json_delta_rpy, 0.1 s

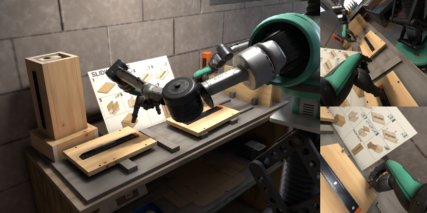R 503 -86 949, -2 -1 -100, 95 31 -2, 0, tips 15 38 124, 24 53 125, 7 51 125, -10 41 61, -21 40 56. L 472 299 971, 0 0 -100, 16 99 0, 72, tips 15 13 123, 15 -106 124, 6 -44 74, -10 -40 66, -21 -39 59. Base. Camera -309 1041 1454, 64 -67 -38, -73 -68 -3

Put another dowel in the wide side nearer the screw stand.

{"right": {"position": {"x": -15.7, "y": 17.6, "z": 0.0}}}
